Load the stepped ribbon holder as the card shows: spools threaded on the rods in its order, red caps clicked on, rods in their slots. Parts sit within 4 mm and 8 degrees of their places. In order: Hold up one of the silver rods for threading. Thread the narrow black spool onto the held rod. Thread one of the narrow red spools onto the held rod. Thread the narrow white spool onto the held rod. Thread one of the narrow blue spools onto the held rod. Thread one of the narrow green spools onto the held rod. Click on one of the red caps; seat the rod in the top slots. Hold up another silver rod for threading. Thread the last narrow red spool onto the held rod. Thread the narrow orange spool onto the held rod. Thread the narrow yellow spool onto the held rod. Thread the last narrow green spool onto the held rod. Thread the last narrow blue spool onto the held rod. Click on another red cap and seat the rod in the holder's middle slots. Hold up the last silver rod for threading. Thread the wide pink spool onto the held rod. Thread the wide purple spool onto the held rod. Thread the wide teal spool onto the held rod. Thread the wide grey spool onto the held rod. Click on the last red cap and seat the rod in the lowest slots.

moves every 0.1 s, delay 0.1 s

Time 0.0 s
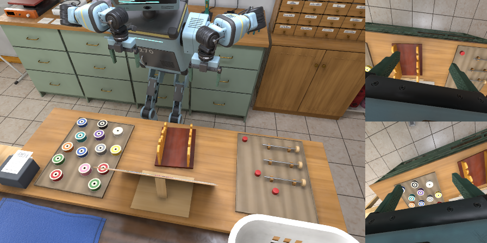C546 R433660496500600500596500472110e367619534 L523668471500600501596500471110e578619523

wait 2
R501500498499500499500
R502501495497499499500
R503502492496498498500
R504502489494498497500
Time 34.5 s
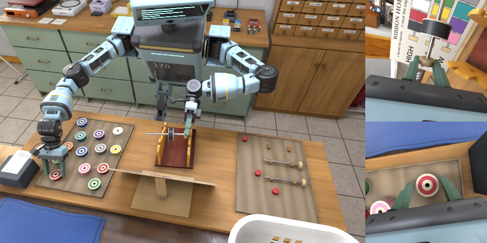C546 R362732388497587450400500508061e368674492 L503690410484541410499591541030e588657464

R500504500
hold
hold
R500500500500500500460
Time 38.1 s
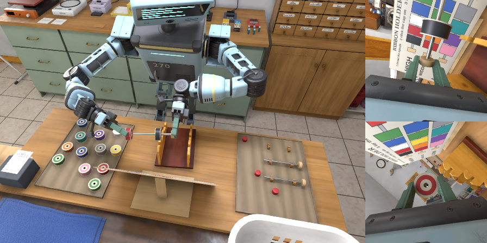C546 R446688411587529460499582557049e363685501 L490690409485541410499591541030e575657458

hold
L500500500
L499500500
L497500500
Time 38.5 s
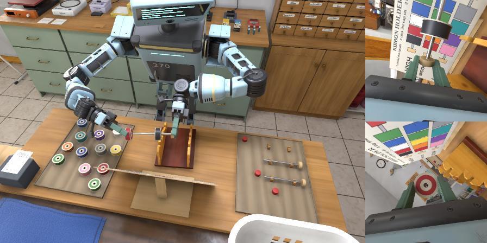C546 R446688411587529460499582557049e363685501 L490690410484541410499591541030e575657458

L496500500
L496500500
L495500500
L495500500
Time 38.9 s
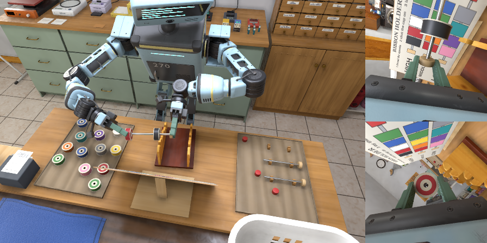C546 R446688411587529460499582557049e363685501 L488690409484541410499591541030e574657457

L495499501
L496499501
L497500500
L499500500
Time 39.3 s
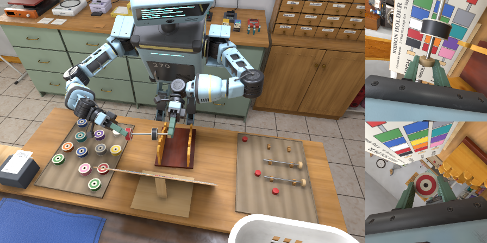C546 R446688411587529460499582557049e363685501 L486690410485541410499591541030e571657456

hold
hold
L488500500
L475500500e474497493
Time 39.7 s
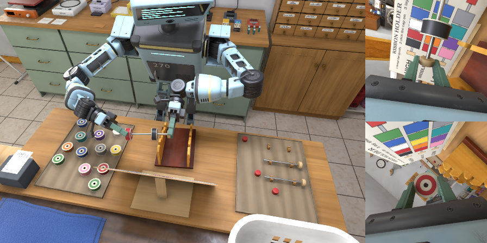C546 R446688411587529460499582557049e363685501 L486690409485541410499591541030e571657456

Re499496500 L467500500
L464499500
L462499500
L463500501
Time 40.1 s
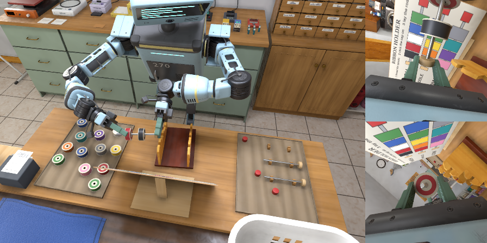C546 R446688411587529460499582557049e362684501 L471690409485541410499591541030e558656453

L469499501
L477500500
L488500500
hold
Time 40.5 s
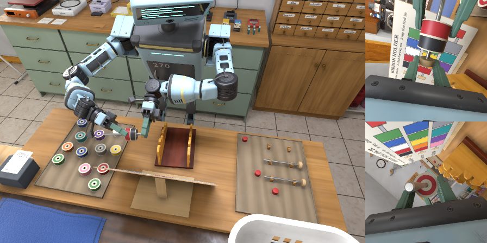C546 R446689411587529460499582557049e362684501 L459690409485541410499591541030e544658452

hold
R500500500500500500513
hold
hold
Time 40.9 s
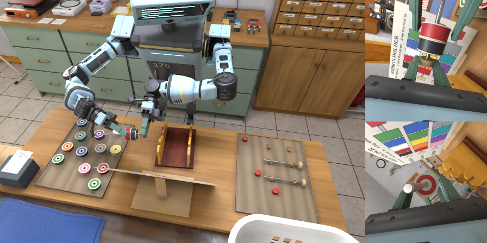C546 R446689411587529460499582557062e362684501 L458690409484541410499591541030e544658452

hold
hold
hold
R490496505 L510500500
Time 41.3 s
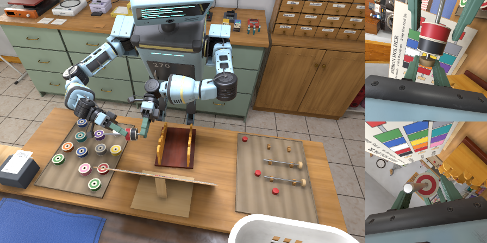C546 R446689411587529460499582557062e362684501 L459690409484541410499591541030e544658452

R480494511499499502500 L521500500
R475498519497496508500 L532499500
R476505525494493516500 L538500501
R481511527491491522500 L540500500
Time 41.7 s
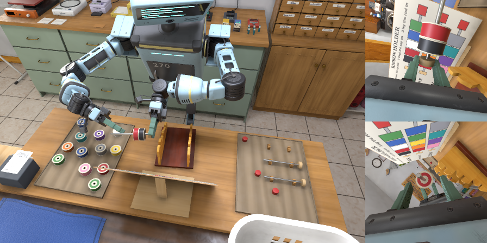C546 R437688417586535462490584554062e358682506 L469690409484541410499591541030e552658452

R487516526490489525500 L540500500e539497507
R490519524490489526500 L541500500e540496510
R490519524490489527500 L541500500e540498513
R489517524489489527500 L539499500e540499515
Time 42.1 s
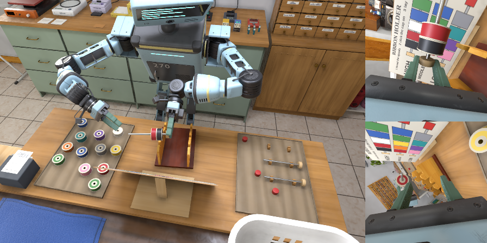C546 R431695428573559467452580536062e352676512 L487690410484540410499591541030e570657456

R489519524490489527500 L537502500e535501515
R489518523490489527500 L529501500e528501513
R489516523490489527500 L521499500e521500511
R488515522489489526500 L511498500
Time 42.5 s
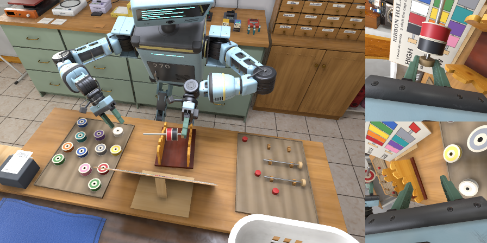C546 R426703438551579465419557513062e348671516 L501690410484541410499591541030e585657462

R488516522490489526500 L503500500
R488517523490489527500
R488517521490489526500
R490524518492491522500
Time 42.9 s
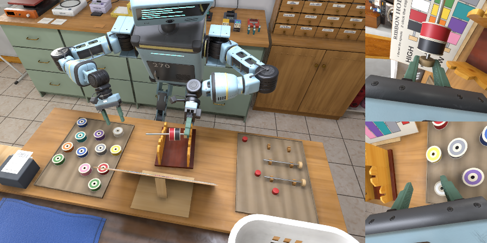C546 R421709447527587458404526493062e346668519 L503690410484541410499591541030e588657464

R493532513494494517500
R496531507496496509500e501509502
R499524503
R499513501
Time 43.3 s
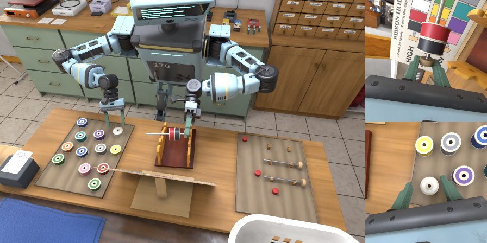C546 R417722453510586451402500481062e346671521 L503690410484541410499591541030e588657464

R500504500
hold
hold
R499511501
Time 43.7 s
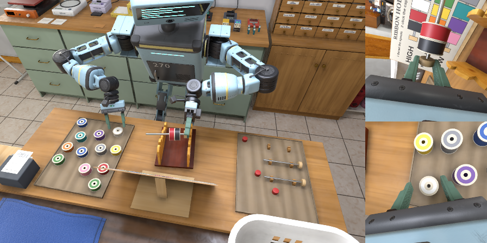C546 R417724453510586451402500481062e346673521 L503690410484541410499591541030e588656464

R498522503500500501500
R498525502
R500521501
R500512500
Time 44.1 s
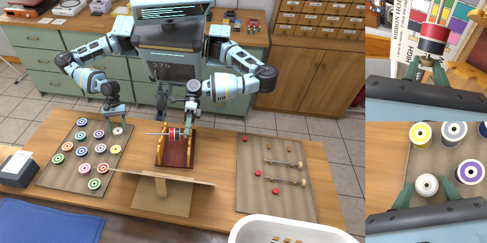C546 R417733453509587451402500481062e346676522 L503690410484541410499591541030e588656464

hold
hold
hold
R500500500500500500460
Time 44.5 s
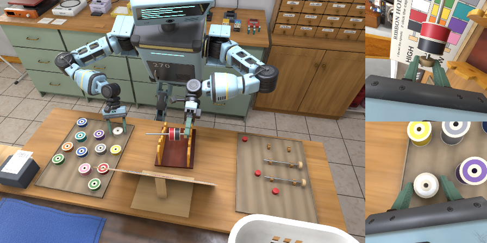C546 R417735453509587451402500481062e347677522 L503690410484541410499591541030e588656464

R500500500500500500460
R500500500500500500460
R500500501500500500490
R500500501500500500490
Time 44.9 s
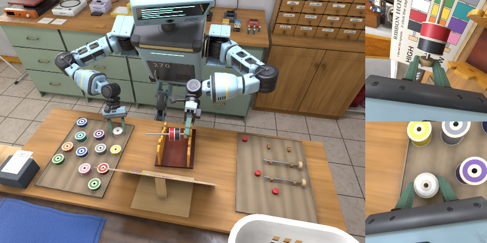C546 R417735453509587451402500481051e347677522 L503690410484541410499591541030e588656464

R500500500500500500490
hold
hold
hold
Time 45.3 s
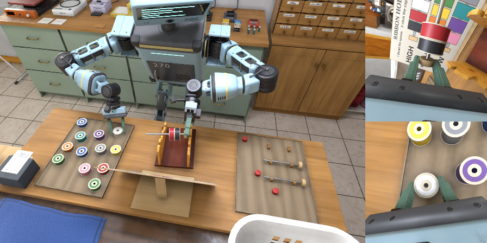C546 R417735453509587451402500481051e347677522 L503690410484541410499591541030e588656464

hold
R501489500
R501476498501501498500
R503468493503503492500e499485497
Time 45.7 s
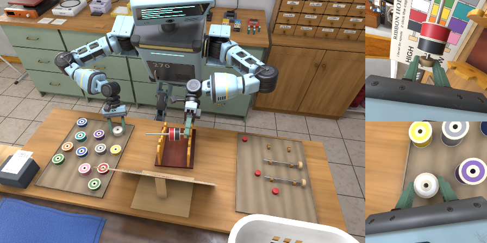C546 R417731453510586451402500481051e346677522 L503690410484541410499591541030e588657464

R507467487506506486500e499484495
R511471481508508480500e501489493
R513477476510510475500
R513480475510511474500
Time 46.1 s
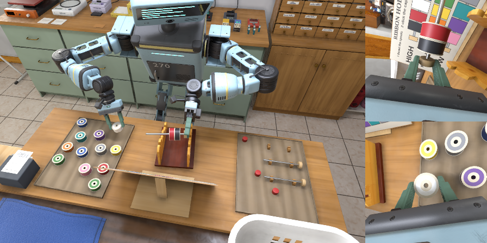C546 R421718447526587458403525492051e346671520 L503690410484541410499591541030e588657464

R513480475510511474500
R514480475510510474500
R513479475510510474500
R513479475510511474500
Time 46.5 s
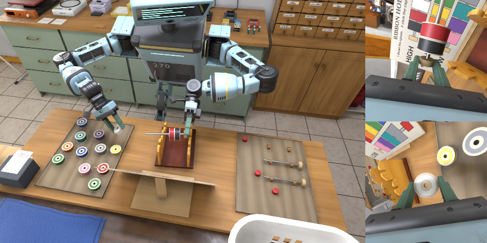C546 R427709436553578466421559514051e349672515 L503690410484541410499591541030e588657464

R512479474510511474500
R512479474510511474500
R512479474510511474500 L499500500
R512478474510511474500 L491500500
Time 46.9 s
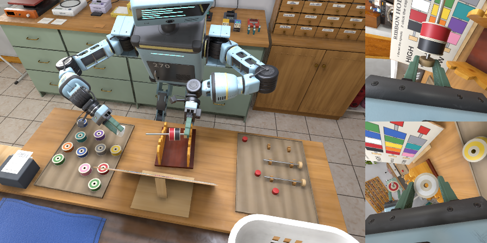C546 R432700425574559467453580537051e353677510 L503690410484541410499591541030e588657464

R512478473510511474500 L483499501
R514480475510510476500 L479499501
R518482478508509480500 L478499500
R522489487504506487500 L480499500
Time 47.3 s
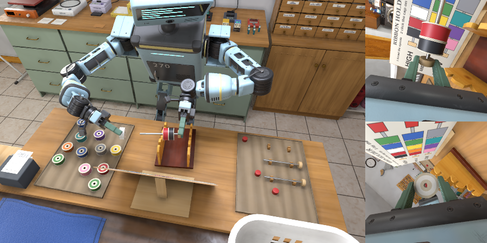C546 R439691413586534462491583555051e359682505 L495690410484541410499591541030e582657461

R521496495501502495500 L484499501
R513499499 L491500501
R504499500500500500500
hold
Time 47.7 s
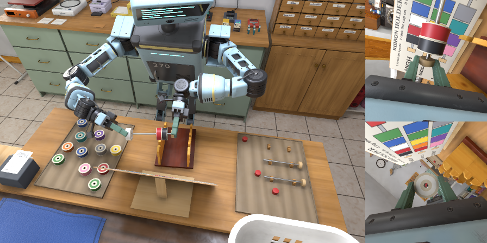C546 R446688411587529460499582557051e362684501 L490690410485541410499591541030e575657458

hold
hold
L499499500
L497499500
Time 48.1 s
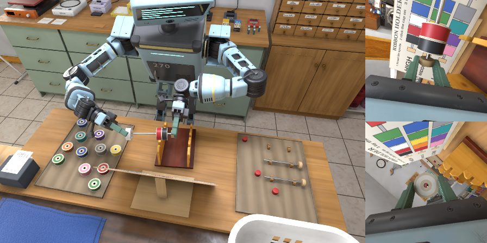C546 R446688411587528460499582557051e362684501 L490690410484541410499591541030e575657458

L496499500e496496499
L495499500
L495499500
L495501501
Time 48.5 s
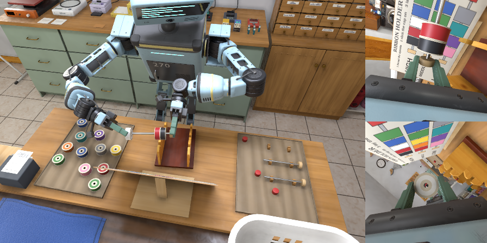C546 R446688411587528460499582557051e363684501 L488689410484541410499591541030e573656457

L495500501
L495500500
hold
hold
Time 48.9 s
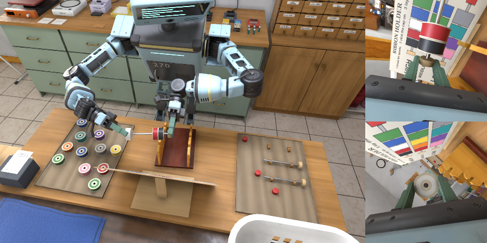C546 R446688411587529460499582557051e363684501 L486690410485541410499591541030e571657456

hold
L491500501
L481500500
L474500500
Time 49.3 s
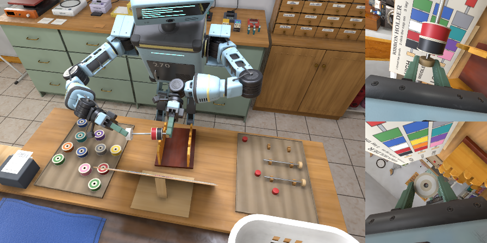C546 R446688411587529460499582557051e363684501 L485690410484541410499591541030e570657456

L471499500
L469499500
L471499500
L476500500e476498497
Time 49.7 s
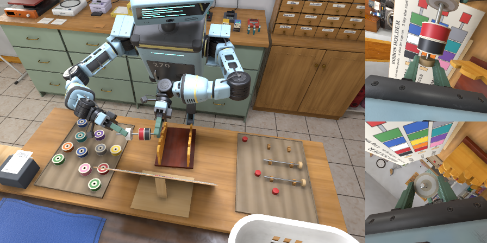C546 R446688411587529460499582557051e363684501 L471690410485541410499591541030e557658453

L483500501
L491499501
hold
hold
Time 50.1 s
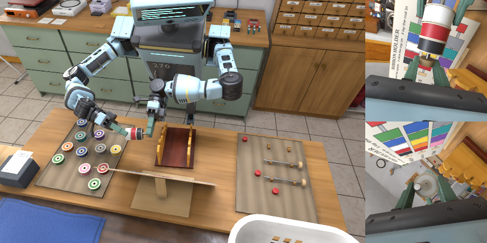C546 R446688411587528460499582557051e362685501 L464689410485541410499591541030e549657452

hold
R500500500500500500511
hold
hold
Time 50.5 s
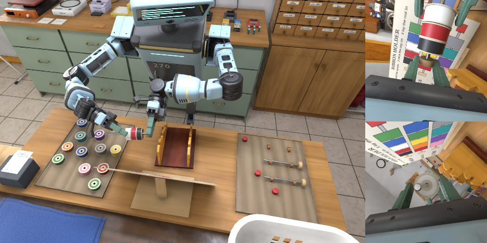C546 R446688411587529460499582557062e362684501 L464690410484541410499591541030e549657452

hold
hold
hold
R490497505 L512500500
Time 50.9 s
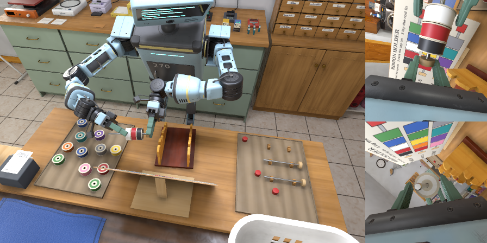C546 R446688411587529460499582557062e362684501 L464690410484541410499591541030e549657452

R479495511499499501500 L524500500
R469496519495495505500 L534500500500500501500
R464500525491491509500e482494522 L540500500
R464506528487486513500e484494522 L543500500
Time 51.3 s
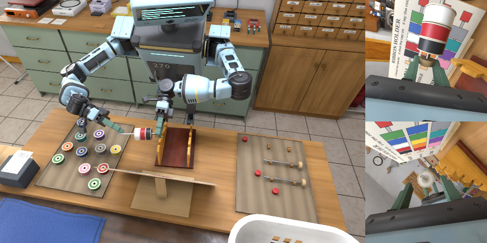C546 R435687417587531462493585552062e358684506 L476690410484541410499591541030e559657453

R467511530484482515500 L543500499
R467515530483481517500 L542501499
R467515529482481517500 L540501500
R467514529482481517500 L532500500
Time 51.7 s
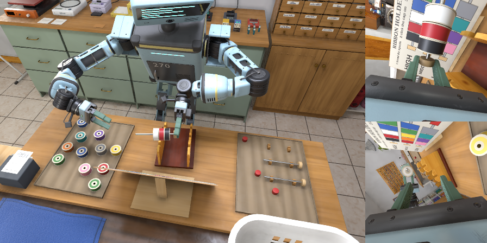C546 R422691428587541474467590529062e351682515 L492690410484541410499591541030e578657459

R466515529482481517500 L523500500e523497512
R466515529482481518500 L511500500
R465515528482481518500 L503499500
R465515528483481517500
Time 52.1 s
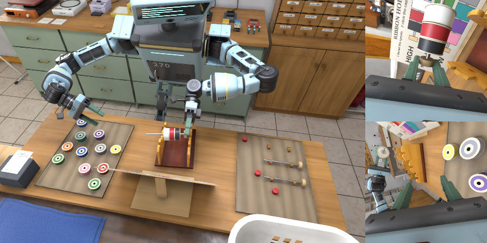C546 R405698442579559484439578486062e346679524 L503690410484541410499591541030e588657464

R466514527483481517500
R465513527482482517500
R465513527482482517500
R465513527482481517500
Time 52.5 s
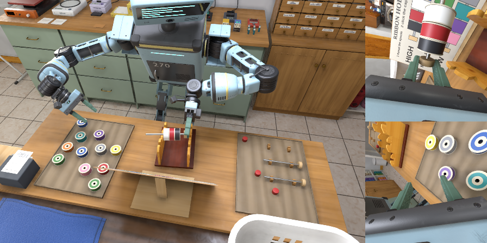C546 R389704453567573486432553449062e342675535 L503690410484541410499591541030e588657464

R465513526483481517500
R464513525483482518500
R466515524483482517500
R472522521486485514500
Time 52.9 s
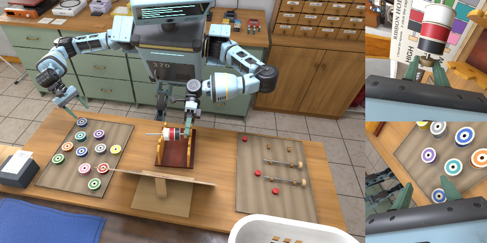C546 R374710464551584481441518422062e338669550 L503690410484541410499591541030e588657464

R479530515489489510500
R488530508494493505500
R495523503498498502500
R499513500
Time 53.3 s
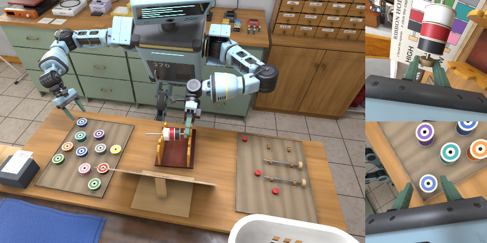C546 R366722470544586476452500412062e337663560 L503690410484541410499591541030e588657464

hold
hold
hold
R501507499
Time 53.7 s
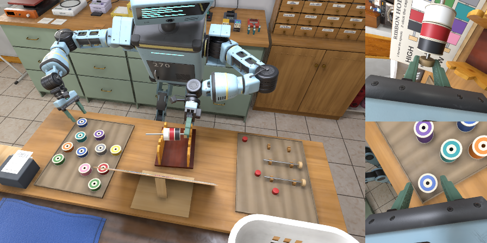C546 R366724470544587476451500413062e337664559 L503690410484541410499591541030e588657464

R502515499
R502518499
R502518499
R501516500
